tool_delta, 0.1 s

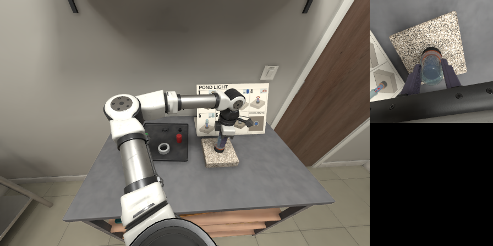R 175 454 406, 0 100 0, -5 0 -100, 38. Base. Head -12 40. Camera 557, 0 64 77, 100 0 0

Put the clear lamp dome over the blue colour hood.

R500500500500500500518 B500500500 E501500
